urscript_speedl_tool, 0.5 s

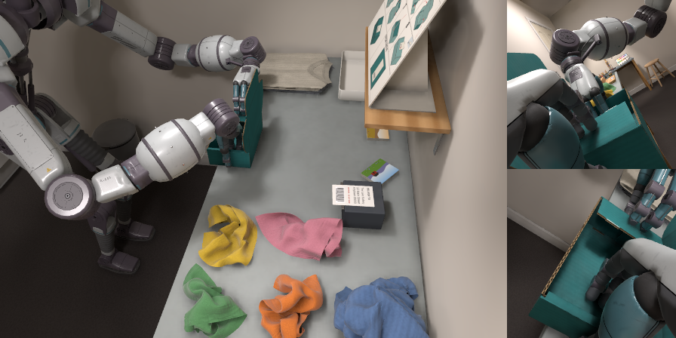R -140 903 961, -3 99 -12, 23 12 97, 50, tips 21 20 153, 30 90 153, 6 90 154. L -103 850 1143, -8 82 -57, 10 57 81, 50, tips 21 -23 153, 30 -94 155, 6 -93 154. Base. Camera 1728, -5 71 70, 100 7 0

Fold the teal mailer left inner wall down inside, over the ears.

speedl(in_tool([0.000, 0.000, 0.000, 0.00, 0.00, 0.00]), a=5) # right
rq_move(180) # right
set_thumb([0.002, 0.008, -0.001]) # right
set_index([0.000, -0.005, -0.001]) # right
set_middle([0.000, -0.002, 0.001]) # right
speedl(in_tool([-0.024, -0.005, 0.040, -0.42, 0.01, 0.03]), a=5) # left
rq_move(173) # left
set_thumb([0.001, -0.012, 0.000]) # left
set_index([0.000, 0.008, 0.000]) # left
set_middle([-0.001, 0.006, 0.000]) # left
set_base([0.000, 0.000, 0.000])
